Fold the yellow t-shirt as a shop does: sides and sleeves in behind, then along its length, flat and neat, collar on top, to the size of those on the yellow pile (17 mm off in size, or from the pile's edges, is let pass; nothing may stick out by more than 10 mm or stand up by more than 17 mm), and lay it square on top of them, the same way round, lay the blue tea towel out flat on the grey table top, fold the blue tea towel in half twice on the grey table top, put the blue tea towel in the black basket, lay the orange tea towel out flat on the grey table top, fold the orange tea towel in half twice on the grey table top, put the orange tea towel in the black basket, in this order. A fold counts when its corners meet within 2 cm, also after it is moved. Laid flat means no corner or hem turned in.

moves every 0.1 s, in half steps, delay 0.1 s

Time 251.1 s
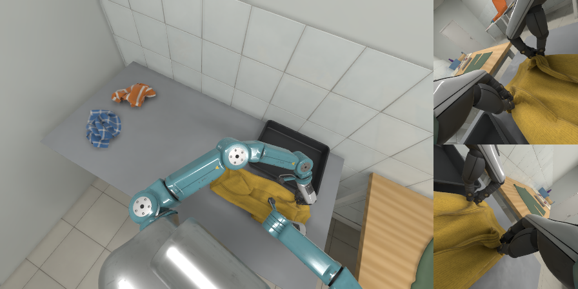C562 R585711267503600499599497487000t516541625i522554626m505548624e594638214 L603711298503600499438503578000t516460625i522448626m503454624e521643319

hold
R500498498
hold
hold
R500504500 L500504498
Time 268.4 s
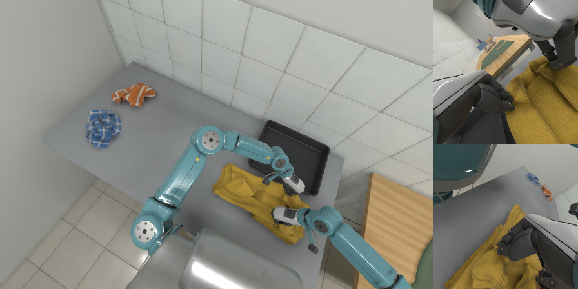C562 R575705275513599493414515548000t514538624i521549625m504548624e628645210 L591706305512599493414514548000t514463626i521451625m506448627e499637326

R502480498492500487500 L502480498494500489500
R502476498492500487500 L505476497492500485500
R504476499492500487500e485468516 L504476499492500485500
R505478497494500487500e484466516 L504476499492500487500
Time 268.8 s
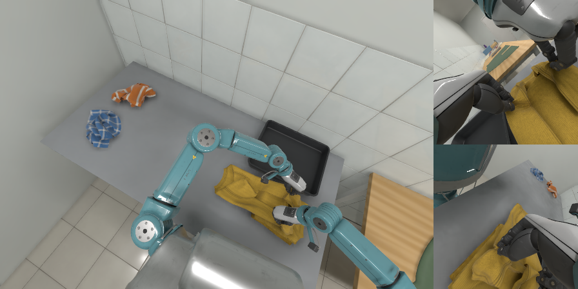C562 R576701275521597488415524547000t514538624i521549625m504548624e626640212 L592701304520597489415523547000t514463626i521451625m506448627e496639329

R505478497494500485500e486470512 L503476496492500487500
R502478498492500487500 L503478496492502485500
R502476498492500487500 L504478499492500485500
R502482498494500489500 L504482501494500489500
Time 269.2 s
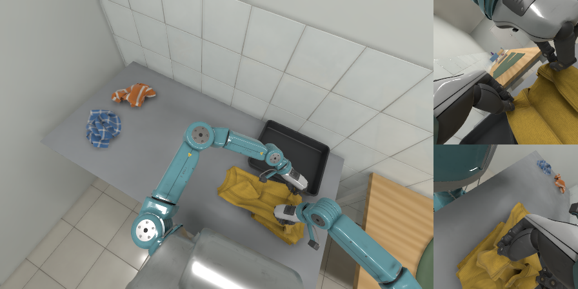C562 R577697274529594484418533546000t514538624i521549625m504548624e623634215 L593697304529594484418533546000t514463626i521451625m506449627e492642331

R502490498497500493500 L502488498497500493500
R502496500498500498500
hold
R500500500 L500500500498500500500
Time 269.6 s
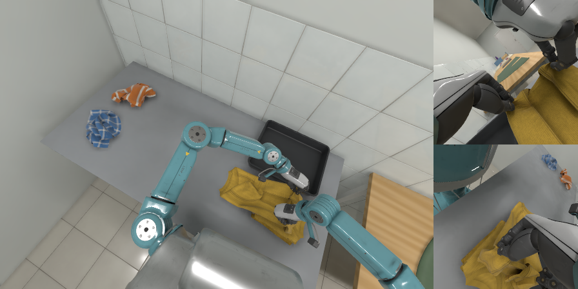C562 R578694274535592480420540545000t514538624i521549625m504548624e622631217 L594693303536591481420541545000t514463626i521451625m506449627e490644332

hold
hold
hold
R502500498 L502500498
R507502495500500498500 L507502495
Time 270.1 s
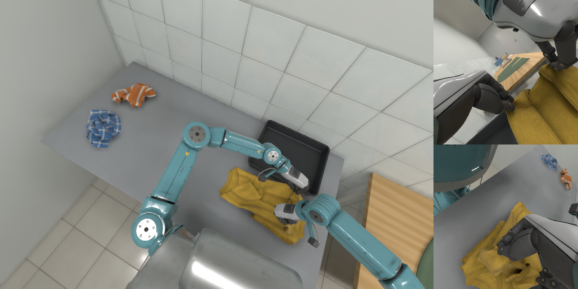C562 R578694274535591480420540545000t514538624i521549625m504548624e621631217 L594693303536591480420541545000t514463626i521451625m506449627e490645333

R514504490498500498500 L514504490500500498500
R518504488499500496500 L518506488498500498500
R520506489499500496500 L520506489498500498500
R520506489499500496500 L520508489499500496500
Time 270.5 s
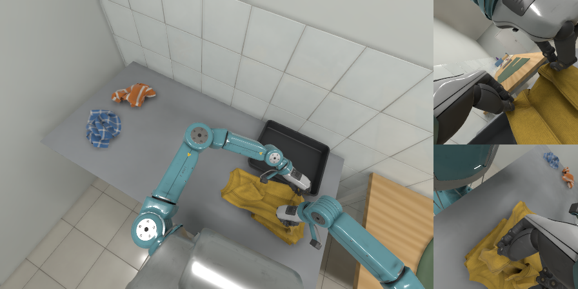C562 R580694272537591480421542544000t514538624i521549625m504548624e622632215 L597694302536591479421542544000t514463626i521451625m506449627e492646332

R518508488496500497500 L520508489499500496500
R518510488496500497500 L518510488499500496500
R518512490499500496500 L518512490499500496500
R516512490499500496500 L516514490497500495500
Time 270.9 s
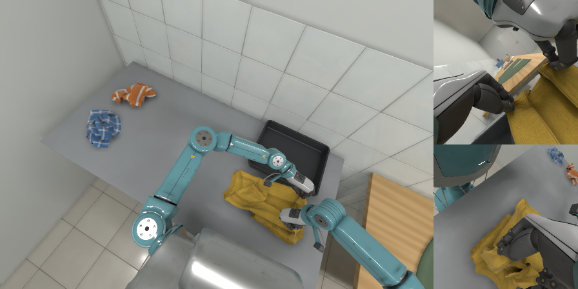C562 R584696270539589478422545544000t514538624i521549625m504548624e624633213 L601696299539590478422544544000t514463626i521451625m506449627e496649331

R511512494e499496496 L513512494
R508508497498500498500e500496498 L508508497
R504502499
hold
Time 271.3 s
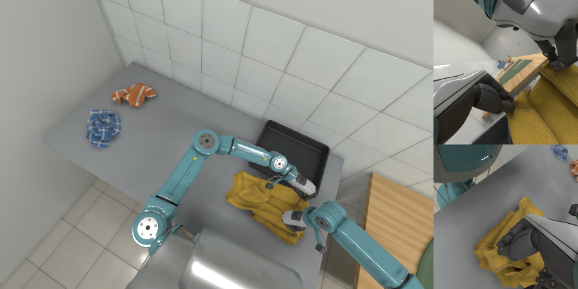C562 R587698268541589477423546543000t514538624i521549625m504548624e624633211 L604698298540589477423547543000t514463626i521451625m506449627e498652330

L500500500
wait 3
R500506500 L500504500
R500510500502500502500 L500508500502500502500
R498514500503500507500 L498512502503500505500
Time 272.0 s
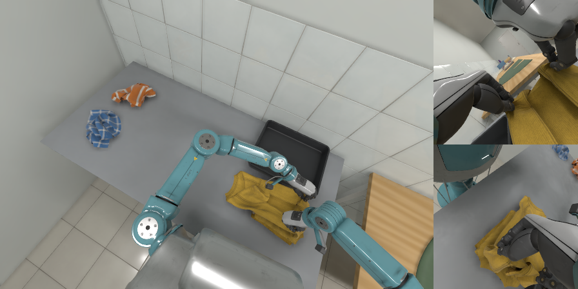C562 R587699268541588477423547543000t514538624i521549625m504548624e624633211 L604699298540589477423546543000t514463626i521451625m506449627e498652330

R496514501505502509500 L498514502505500507500
R493514503506502511500 L496514501505500509500
R493514503506500511500 L493514503506500511500
R493512505506500511500 L491512505506500511500
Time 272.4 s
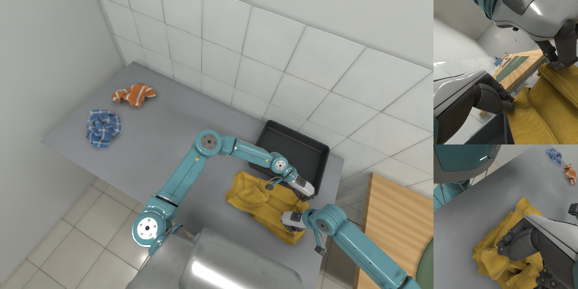C562 R586702269535592480420540546000t514538624i521549625m504548624e626636210 L603702298535591480420540545000t514463626i521451625m506449627e499651329

R491510505506500511500 L489510504506500511500
R491506505505500509500 L491506505504500511500
R492504503503500507500 L493502503505500507500
R495500503503500505500 L495502503
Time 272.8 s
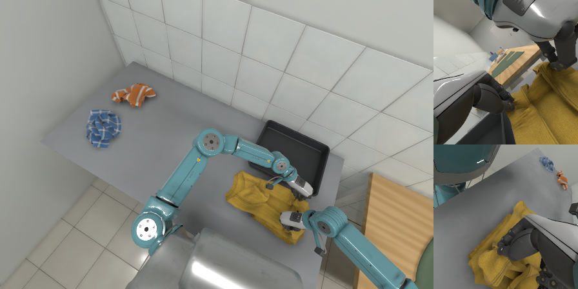C562 R584704270529594484418533547000t514538624i521549625m504548624e627639208 L601704299529594484418533546000t514463626i521451625m506449627e501646328

L498500502500500502500
R500500500
hold
hold
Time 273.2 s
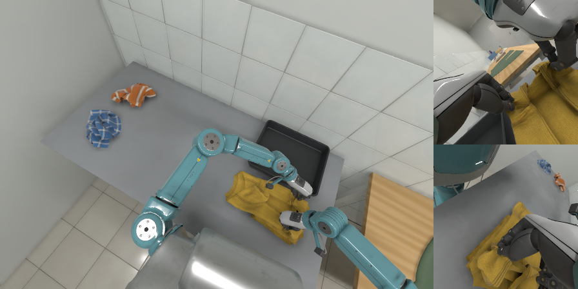C562 R584704270527595485417531547000t514538624i521549625m504548624e628640208 L600704300527595485417531546000t514463626i521451625m506449627e501645327

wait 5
R498500500500500502500 L498500500502500502500
R496500501501500504500 L496502501
R495502503503500507500 L493502503503500507500
R493502505505500509500 L493502505505500509500
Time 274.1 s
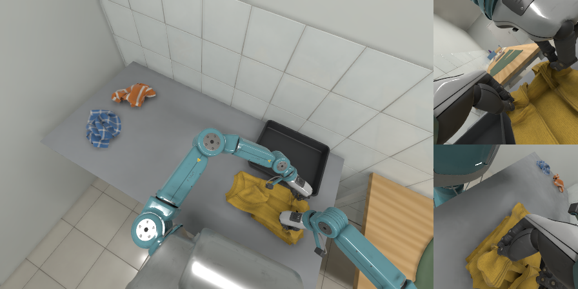C562 R583704270525596486417529547000t514538624i521549625m504548624e628641207 L600704300526596485417530547000t514463626i521451625m506449627e501644327

R491502505507500509500 L493500505506500511500
R491502505507500509500 L491502505506500511500
R491502505506498511500 L489502504506500511500
R491504505504498511500 L489504504506500511500
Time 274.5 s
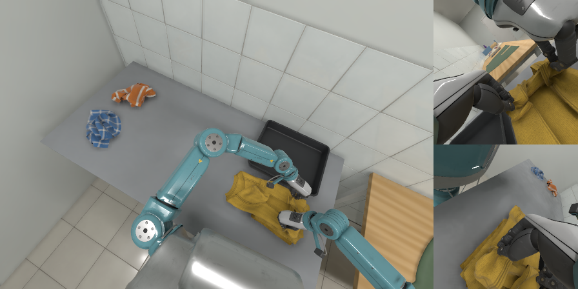C562 R581705271518598490415521548000t514538624i521549625m504548624e629643206 L598705301518598490415521548000t514463626i521451625m506449627e502640325

R491504505504500511500 L491502505506500511500
R491502505505500509500e503504492 L491502505507500509500
R493502503505500507500 L493500505505500507500
R496500501503500507500 L496502501503500507500
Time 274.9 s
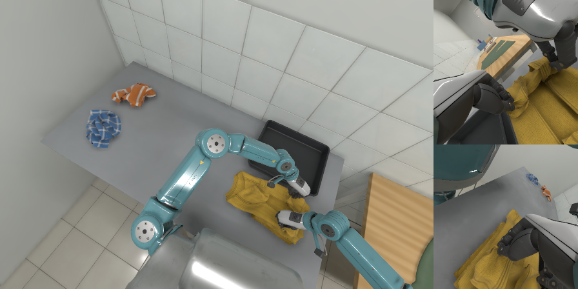C562 R579705273511599494413513548000t514538624i521549625m504548624e630645205 L595705302511599494414513549000t514463626i521451625m506449627e504636323

hold
L500500500
hold
hold
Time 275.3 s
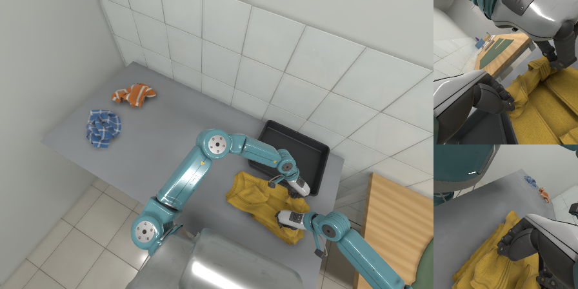C562 R578705273509599494413510548000t514538624i521549625m504548624e630646204 L595705302509599495413510549000t514463626i521451625m506449627e504635322

hold
R498500502502500502500 L498500502502500502500
R493500503503500505500 L495500503501500504500
R492502503505500507500 L495500503503500507500
R491502505505500509500 L493502505505500509500
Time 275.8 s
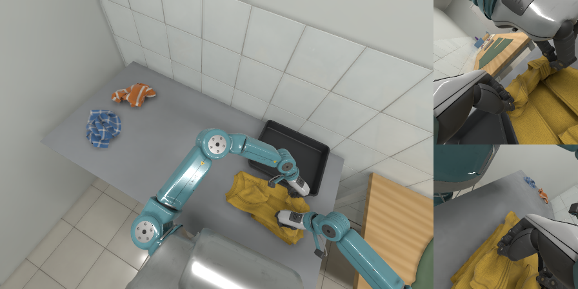C562 R578705273507600496413509548000t514538624i521549625m504548624e630647204 L594705303508600496413509549000t514463626i521451625m506449627e504635322

R491500505505500509500 L491502507506500511500
R491500507507500509500 L491502507506500511500
R491502505506500511500 L491500505507500509500
R491502505506502511500 L491500505507500509500
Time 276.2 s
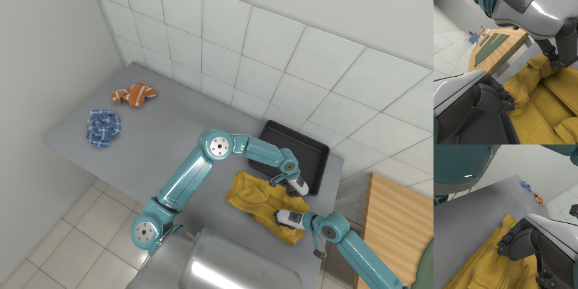C562 R576705274501600500413501549000t514538624i521549625m504548624e631649203 L592706304500600500413501549000t514463626i521451625m506449626e506632320

R493500505505502509500 L493500505505500509500
R493502503503500507500 L495500503503500507500
hold
hold
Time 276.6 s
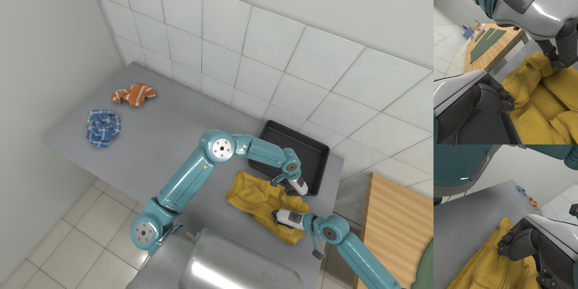C562 R574706275495600503413494549000t514538624i521549625m504548624e631652201 L591706305495600503413494549000t514463626i521451625m506449626e507630318

hold
R500500500
hold
R502500498498500498500 L502500500498500498500
R504500499497500495500 L504500499497500495500
R507500497495500491500 L507500497495500491500
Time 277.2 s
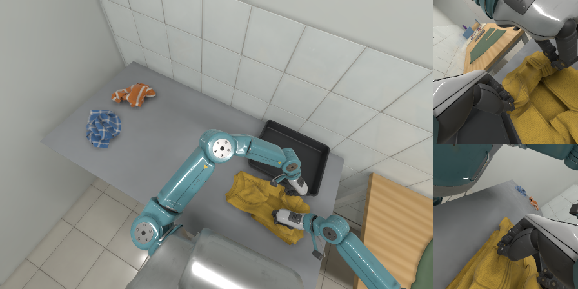C562 R574706275495600503413494549000t514538624i521549625m504548624e631652201 L591706305495600503413494549000t514463626i521451625m506449626e507630318

R509498495496500489500 L507500495496500489500
R509498495496500489500 L507500493494500489500
R507500495494500489500 L507500495493498491500
R507500495494500489500 L507502497493498491500
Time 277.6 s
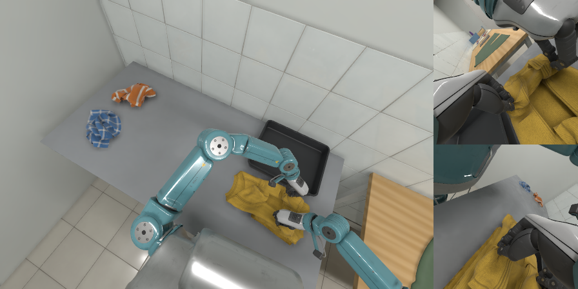C562 R576706274503600499413503549000t514538624i521549625m504548624e631649203 L593706304503600499413503549000t514463626i521451625m506449626e505632320

R509500495495500491500 L507500495495500491500
R507502495 L509502495
R507506495500500502500e501498494 L509506495
R509510495501500504500 L509508495501500504500
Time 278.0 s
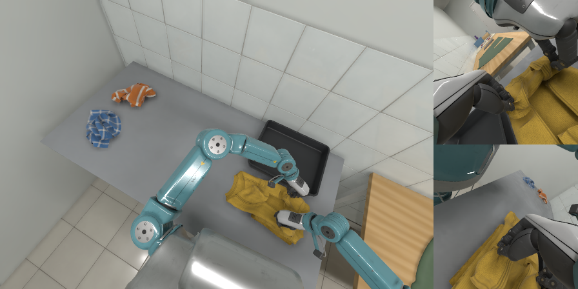C562 R577706273508600496413508549000t514538624i521549625m504548624e630647203 L594706303507600496413508548000t514463626i521451625m506449626e504635322

R508508497503500507500 L507508497503500507500
R505506497503500507500 L505508497503500507500
R502504498
hold
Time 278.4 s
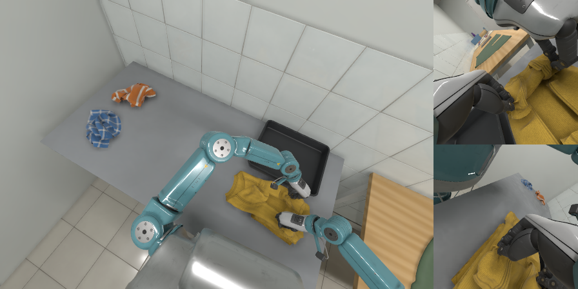C562 R579707272503600498413504549000t514538624i521549625m504548624e631649201 L596708302503600498413504548000t514463626i521451625m506449626e507635320

hold
hold
R498500500t506537480m501488493 Lt506458477
R498500502t504527487i498484492m500495496 L498500502t505469485i498516492m499507494
R497500504t502505497i500504499m500509500 L496500501t502492495i500497498m498493498
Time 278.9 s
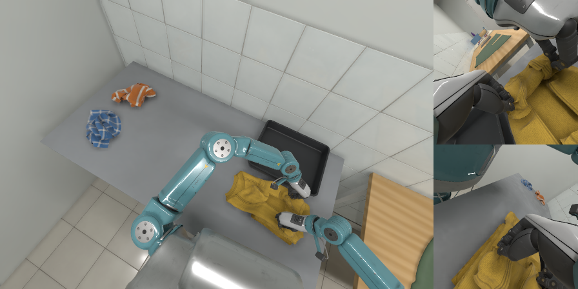C562 R579707272503600498413504549000t514538624i521549625m504548624e631649201 L596708302503600498413504548000t514463626i521451625m506449626e508635320

R495502503t501490500i500517500m500513500 L496500501t501510499i500483501m498483500
Rt502486500i500519501m501519501 L498500502t502513499i500481501m499485500
R496500501t502484501i500518500m501515501 L497500504t501516500i500482500m500487500
Rt500493501i500507500m500508501 L495500503t500508500i500493499m500496499
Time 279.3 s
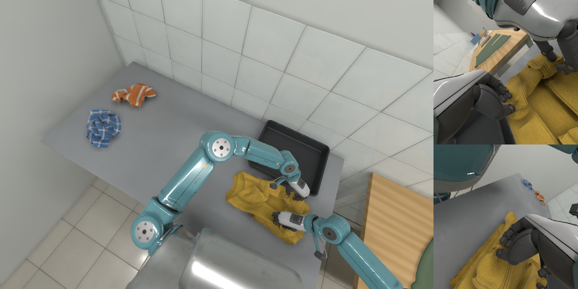C562 R578708273503600498413504549020t515529624i521565626m504563624e631649201 L595708303503600498413504548021t515470624i521435626m504434625e507635320

R498500502i500501500 Lt500502500i500499499m500499500
R498500502i500498500 L498500502i500502500
R496500501t500501500 L498500502t500495500i500501500
R496496501 L498496502t500490498i500503499m500502499
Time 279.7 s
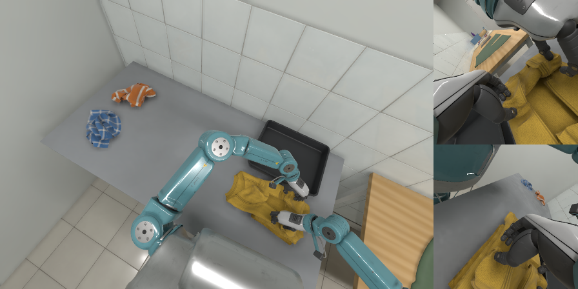C562 R577708273503600498413504549028t515525625i521568625m504568625e631649202 L594708303503600498413504548028t515475624i521432625m504432625e506635321

R498490502 L498492502t501485497i500506499m500503499
R498482502 L498484502t501489498m500503499
R498474502 L496474501t500508502i500498501m500499501
R498466502 L496464499
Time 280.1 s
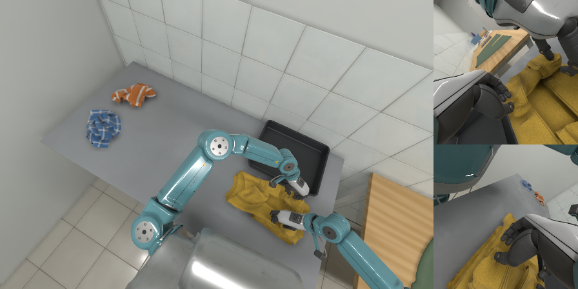C562 R577705273503600498413504549028t515525624i521568625m504568625e631648202 L594705303503600498413504548011t516462622i521437624m504435624e506634321

R496458501 L496458499
R495458503 L496458501
R495464503e496478501 L495462503
R498478502 L497478504
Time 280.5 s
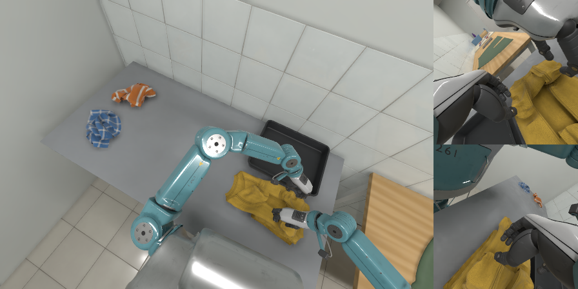C562 R576696274503600498413504549027t515525624i521568625m504568625e630645203 L593697304503600498413504548026t515474624i521433625m504433625e503629320

R498492500 L498492502
hold
hold
Rt500497500i500503500m500503500 L498500500t500496500i500502500m500503500
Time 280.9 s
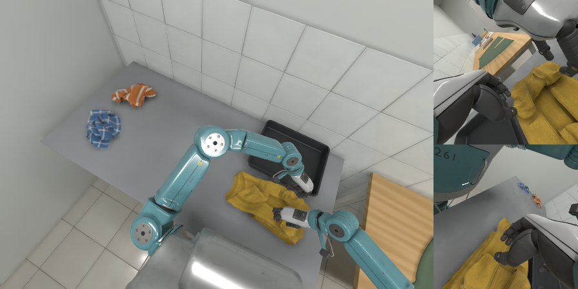C562 R576695274503600498413504549027t515525624i521568625m504568625e630643203 L592695304503600498413504548027t515474624i521433625m504433625e503627320

R502500498500502500500t500492500i500509500m500508500 L496500501t500494500i500504500m500505500
R506500499502508500500t500486500i500514500m500513500 L491500505502500500500t500494500i500504500m500505500
R510498499502512500500t500483500i500517500m500517500 L487498506i500504500m500504500
R514496498500516500500t500483500i500516500m500516500 L479496507t500497499i500502499m500502499
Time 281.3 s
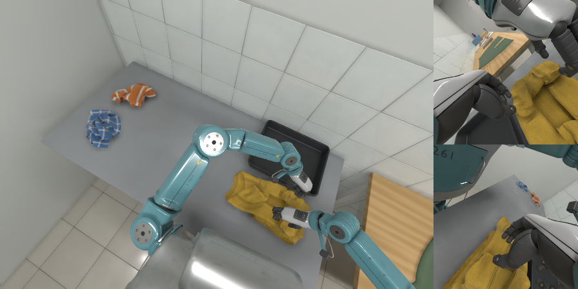C562 R576695274503600499415503552047t515516625i521578625m504578625e630643202 L591695305503600498413504548017t515469625i521436625m504437625e502627320

R518496499500520502500m500511500 L472496510500500502500t501488496i500507498m500504498
R522498499502526502500 L466496513502500502500t500498500i500501500m500501500
R524498500502528502500 L462498513502502502500t500493498i500504499m500503499
R524498502502530500500 L460498510t501489496i499507498m500504499
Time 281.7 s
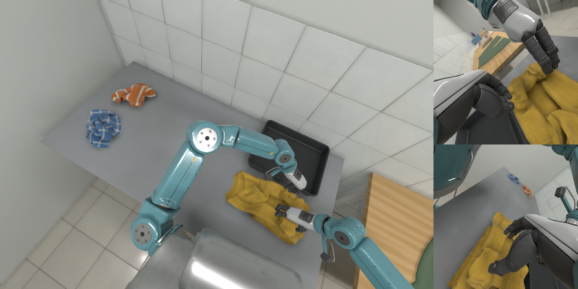C562 R581694274502600499424502565074t515502625i521591625m504591625e630643197 L585694307502600499413502549007t516462623i521440624m504440625e497624322

R524498502502530500500 L460498512500500502500t499505501i500499501m500499501
R522498501502530502500e500488474 L460498512501500504500
R522498501502530502500 L460500512
R520500503502532500500 L458500512502500502500
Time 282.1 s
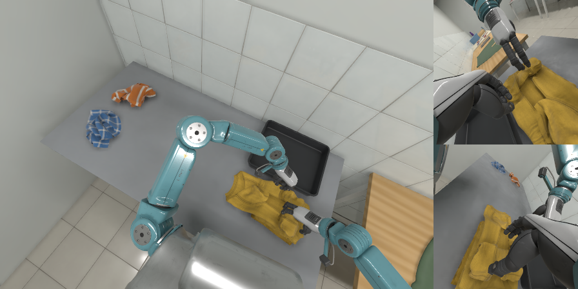C562 R585693274500600500439501579075t515502625i521592625m504592625e631641191 L577693309501600500413501549007t515463623i521441625m504441625e489622324

R517500507502532500500 L458500514
R519500507500534500500 L456502512500498502500
R519502507500534500500 L452506509
R519504509500536500500 L450510511500498500500
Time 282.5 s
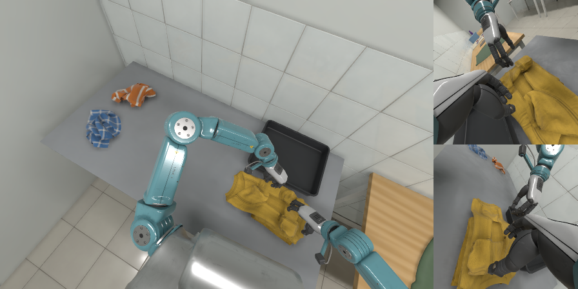C562 R590693275500600500462500593075t515502625i521592625m504592625e630640188 L566694312500600500412500548013t515467624i521440625m504439626e481620326

R519504511500536500500e496486501 L448512510500498500500e452504511
R519504511500536500500 L448514509500498500500e452504509
R517506511500536500500 L450518509500498502500e454504507
R515508508500536500500 L454520507500498500500e459504506
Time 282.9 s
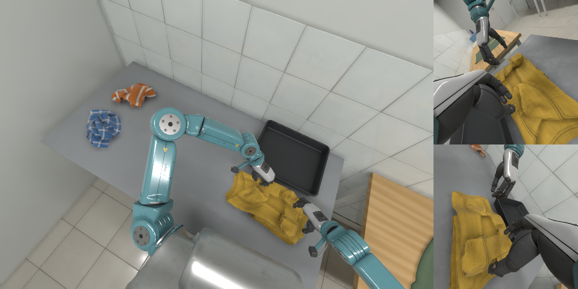C562 R593694277500600500485500599075t515502625i521592625m504592625e630637189 L557696314500600500412500547013t515467624i521440625m504439626e471620328

R515508508500536500500 L456522508500496500500e456510508
R513508508500536500500 L461522506e460518510
R511510508500534500500 L465524505500498502500e466518509
R507512505500532500500 L471528504e481512505
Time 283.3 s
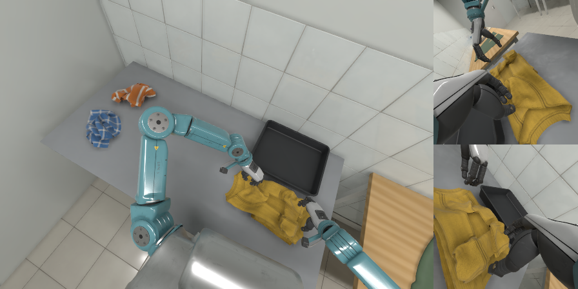C562 R597696279500600500515500599075t515502625i521592625m504592625e629636191 L546701315500600500411500545013t515467624i521440625m504439626e462623330

R506516503500530500500 L477532503e487510504
R504520503500526500500 L481538503e493516507
R504522503500522500500 L484542502e492524511
R504522503500520498500 L488542502e492530513
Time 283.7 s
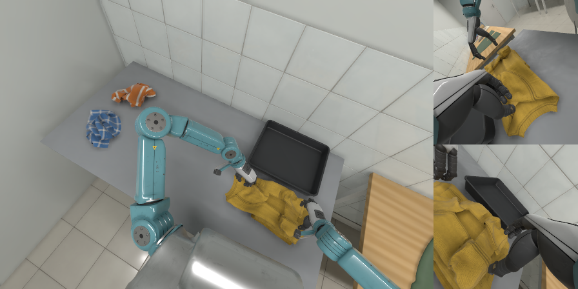C562 R598700280500600500535500594075t515502625i521592625m504592625e629636196 L541709316500600500411500545013t515467624i521440625m504439626e459626331

R502522500500518498500 L492540501
R502520500500516500500 L494536501
R500514500500512500500 L496526499
R500510500 L498516500
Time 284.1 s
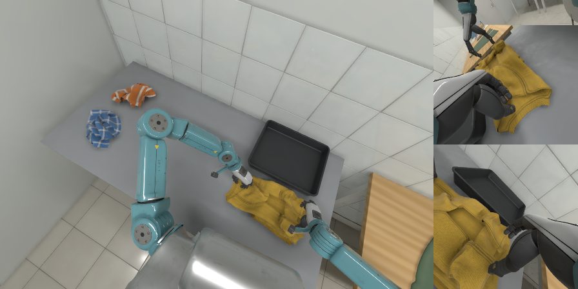C562 R598704280500600501547499588075t515502625i521592625m504592625e629638200 L540717316500600500411500545013t515467624i521440625m504439626e458631334

R500506500498502500500 L500508502
L500504500
R500500500500502500500
hold
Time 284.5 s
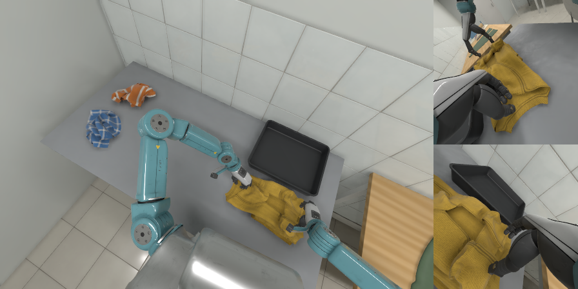C562 R598705280501600500548500588075t515502625i521592625m504592625e629638201 L539718316500600500411500545013t515467624i521440625m504439626e459632334

hold
R500504500 L500504500500498500500
R500508500 L500506500
R502514500 L502510500500498500500
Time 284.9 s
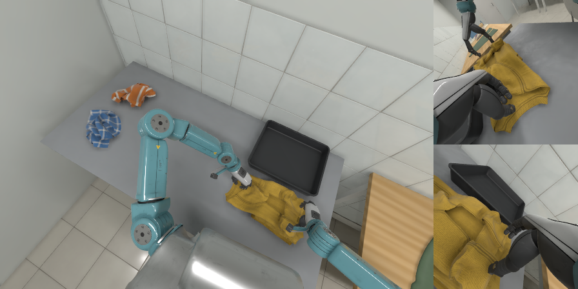C562 R598706280501600500549500587075t515502625i521592625m504592625e629639201 L539719316500600500410500544013t515467624i521440625m504439626e459632334

R502518498 L502512500500496500500
R502520498500500502500 L500512500500496500500
R502518498 L500510500500496498500
R502514500 L500510500
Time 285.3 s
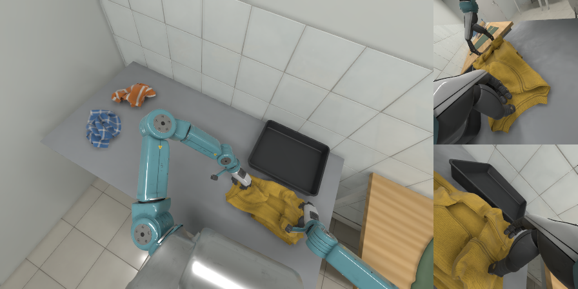C562 R599709280500600500549500587075t515502625i521592625m504592625e629641202 L540721316500600500409500542013t515467624i521440625m504439626e461632334

R500510500 L502508500500498500500
R500506500
L500502500
hold
